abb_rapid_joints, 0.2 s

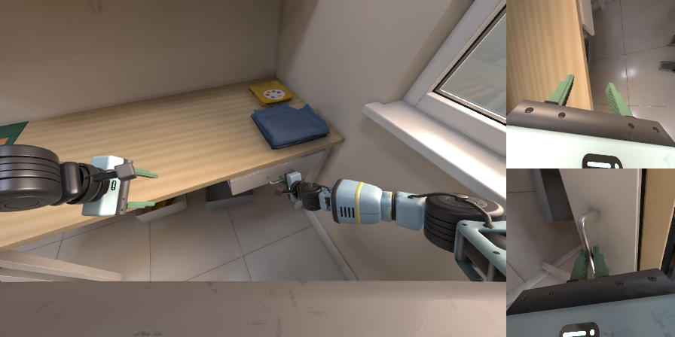R joints 86 32 -103 83 -5 -33 1, 618 -132 685, 75 30 -59, 55 22 80, 12. L joints 124 78 -102 143 67 -62 -24, 412 259 939, 45 -24 -86, -89 1 -46, 60. Torso joints 405. Base. Head 0 52. Camera 189 -1 1303, 62 0 -78, 0 -100 0
T_ROB_R: MoveAbsJ [85.6,32.4,-102.6,82.8,-5.1,-32.6,1.1], vmax, fine, tool0;
T_ROB_R: g_MoveTo 11.7;
T_ROB_L: MoveAbsJ [123.6,78.4,-101.7,142.6,67.3,-61.9,-24.1], vmax, fine, tool0;
T_ROB_L: g_MoveTo 59.9;
Set_torso [404.6];
Set_base [0.0,0.0,0.0];
Set_head [0.0,51.5];

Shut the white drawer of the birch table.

T_ROB_R: MoveAbsJ [86.6,30.3,-103.1,79.9,-5.3,-31.8,2.9], vmax, fine, tool0;
T_ROB_R: g_MoveTo 6.1;
T_ROB_L: MoveAbsJ [123.6,78.5,-101.7,142.4,67.4,-61.8,-24.3], vmax, fine, tool0;
Set_base [-0.2,-0.1,0.0];
